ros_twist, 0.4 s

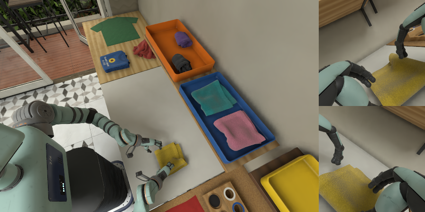R 484 -103 845, 19 31 -93, 97 12 23, 48, tips 12 9 105, 18 70 105, 3 70 105. L 475 4 842, 23 -37 -90, -95 9 -28, 48, tips 12 -9 105, 18 -70 105, 4 -69 106. Base. Camera 405 -198 1696, 21 46 -86, 92 -39 1

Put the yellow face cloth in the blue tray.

right_twist: {linear: {x: -0.025, y: -0.043, z: -0.010}, angular: {x: 0.20, y: -0.07, z: -0.22}}
right_gripper: {position: 0.050}
right_thumb: {thumb_x: 0.000, thumb_y: 0.000, thumb_z: 0.000}
right_index: {index_x: 0.000, index_y: 0.000, index_z: 0.000}
right_middle: {middle_x: 0.000, middle_y: 0.000, middle_z: 0.000}
left_twist: {linear: {x: -0.004, y: -0.055, z: -0.009}, angular: {x: -0.06, y: 0.06, z: 0.20}}
left_gripper: {position: 0.050}
left_thumb: {thumb_x: 0.000, thumb_y: 0.000, thumb_z: 0.000}
left_index: {index_x: 0.000, index_y: 0.000, index_z: 0.000}
left_middle: {middle_x: 0.000, middle_y: 0.000, middle_z: 0.000}
cmd_vel: {linear: {x: 0.000, y: 0.000}, angular: {z: 0.000}}
